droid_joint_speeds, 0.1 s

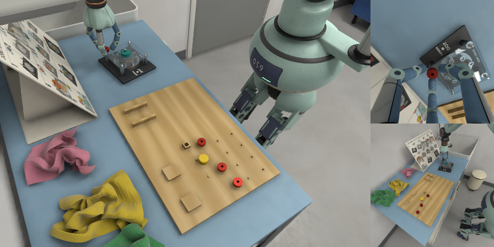R joints 28 49 72 4 53 -153, 535 -289 65, 0 0 -100, -54 84 0, 29, tips 0 -23 147, 20 11 147, -19 11 147. Torso joints 289. Base. Camera 739 479 606, -38 -52 -77, -85 53 6

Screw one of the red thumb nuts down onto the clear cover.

[0.00, 0.00, 0.00, 0.00, 0.00, 0.00, 0.79, 0.000, 0.000, 0.000, 0.000, 0.000, 0.000, 0.000, 0.000, 0.000, 0.000, 0.000, 0.000, 0.00]
